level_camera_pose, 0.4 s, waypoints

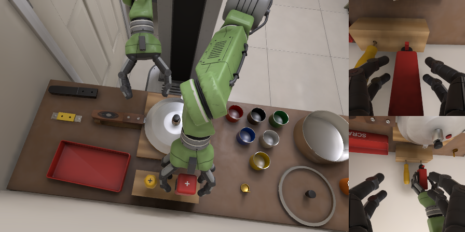R -52 492 267, 8 50 -86, 100 0 9, 80, tips 18 -48 147, 18 48 147, -18 48 147, -18 -48 147. L 50 536 39, -6 87 -50, 99 0 -12, 64, tips 18 40 147, 18 -40 147, -18 -40 147, -18 40 147. Base. Camera 695, 4 93 38, 100 -4 0
R487623317508550414600500509080t500500500i500500500m500500500r500500500 L513634260494587450599500488064t500500500i500500500m500500500r500500500 B500500500

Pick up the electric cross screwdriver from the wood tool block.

R487623316508550414600500509080t500499500 L512634259494587451599500488054t500495500i500505500m500505500r500495500
